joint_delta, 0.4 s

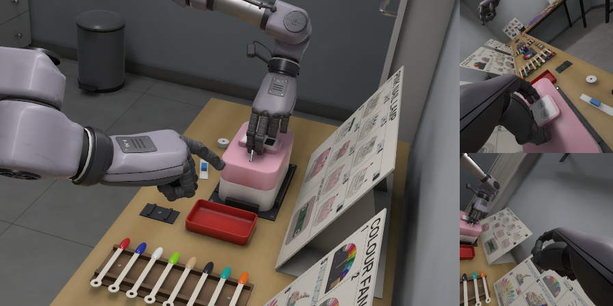R joints -34 23 127 66 -38 -53, 329 -200 293, 35 33 -88, 64 60 48, 0, tips 32 78 95, 26 110 122, 5 41 64, -11 37 59, -27 36 54. L joints -3 16 83 53 -83 -98, 328 281 115, 0 0 -100, 1 100 0, 62, tips 15 -8 125, 24 -85 125, 5 -85 125, -11 -40 66, -27 -38 59. Torso joints 700. Base. Camera 535 -800 759, -20 82 -53, 95 30 10

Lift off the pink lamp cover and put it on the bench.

Rt500501500i500500500m500500500r500500500l500500500 L500500500499500500472t500487500i499512500m500513500r500500500l500500500 B500500500
